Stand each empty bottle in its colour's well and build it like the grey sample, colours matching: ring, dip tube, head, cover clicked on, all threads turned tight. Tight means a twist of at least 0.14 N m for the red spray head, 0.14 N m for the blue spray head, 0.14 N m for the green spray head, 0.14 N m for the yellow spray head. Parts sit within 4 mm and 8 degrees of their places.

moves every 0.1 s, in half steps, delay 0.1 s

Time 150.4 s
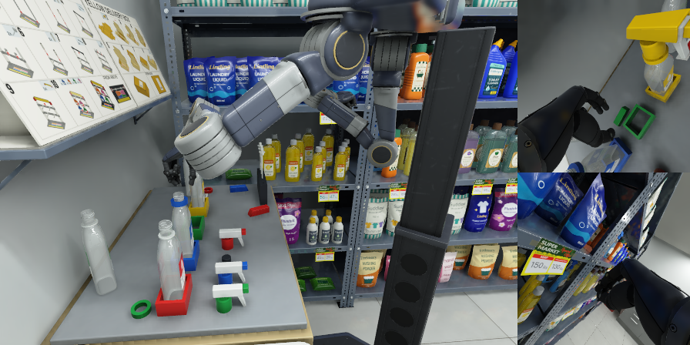C521 R589548540550576540560435548000t515541624i524550625m507550625r490541560l479540555e602570473 L437588451507599491595491469037t515480624i524428626m506428625r490460566l479461560e477536369

L467598475495478496500t500499500i500501500m500501500r499500500l500500499e509526524
L468594478494480498500t500499500i500499500m500499500r500500501e507524529
L471586481496486498500r500500501l500500501e505520528
Re496500494 L475574487
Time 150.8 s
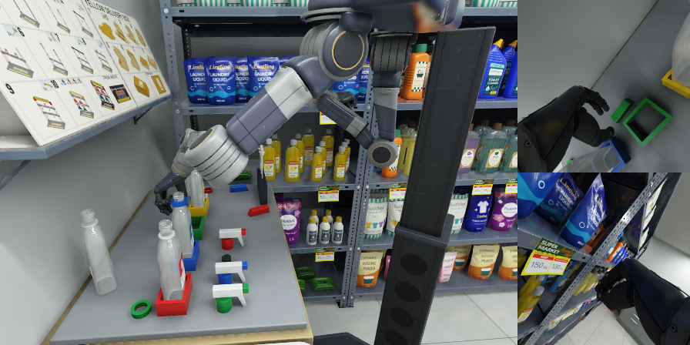C521 R589548540551576540560435548000t515541624i524550625m507550625r490541560l479540555e602570473 L430610445512599488598486485033t515477624i524430625m506430625r490460566l479461559e479541374

L482558490500498500500
L490542493
L495520496
L501504498
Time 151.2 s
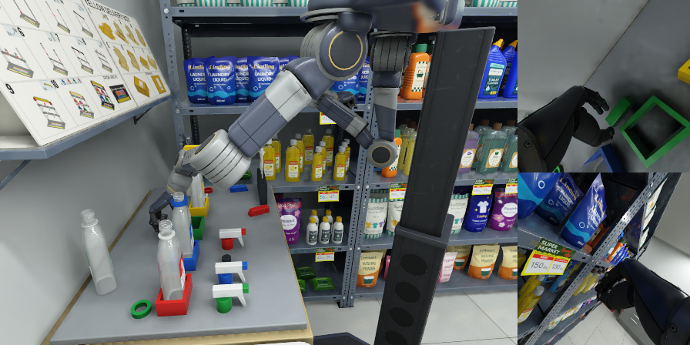C521 R589548540551576540560435548000t515541624i524550625m507550625r490541560l479540555e602570473 L425624443513598488598485488034t515477624i524429625m506428625r490460566l478461560e480544379

hold
hold
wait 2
L504498500
hold
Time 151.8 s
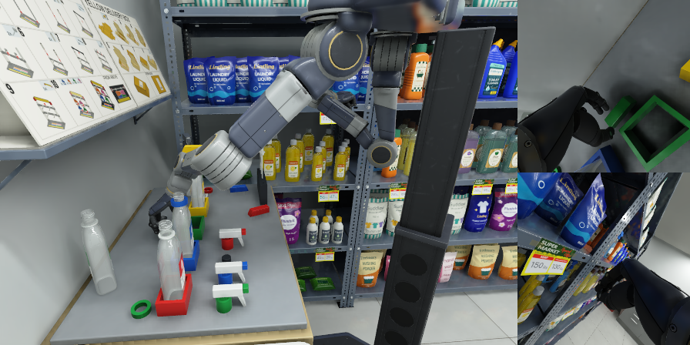C521 R589548540551576540560435548000t515541624i524550625m507550625r490541560l479540555e602570473 L425625442513598488598485488034t515477624i524429625m506428625r490460566l478461560e480545379

hold
hold
L502518501t500495500i500505500m500505500
L499536502501500503500
L499532502i500505500m500505500
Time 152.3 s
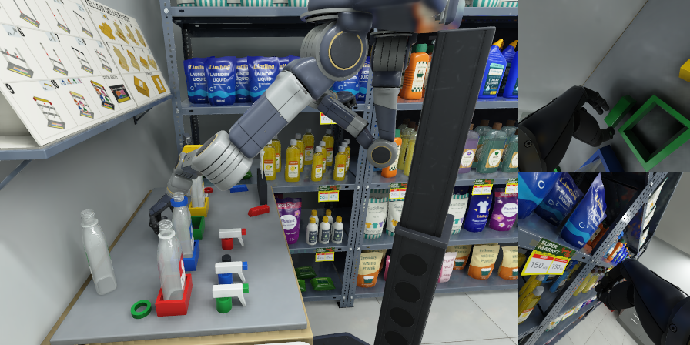C521 R589548540550576540560435548000t515541624i524550625m507550625r490541560l479540555e602570473 L425626442513598488598485488032t515476624i524430625m506429625r490460566l478461560e480545380

L500518500t500501500i500499500m500505500
Lm500505500
L503502499m500505500
Lt500499500i500502500m500501500
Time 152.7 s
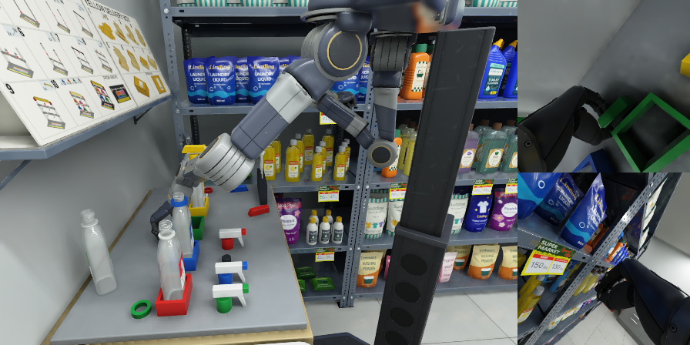C521 R589548541550576540560435548000t515541624i524550625m507550625r490541560l479540555e602570473 L425631443512599488598486488026t515475624i524432626m506436625r490460566l478461560e481547382

Lt500493499i500504499m500501499r500500499l501500499
Lt500492499r500500497l501500497
L503498499t500495499
L503494499t501494499i499503500m500503499r500500497l500500497
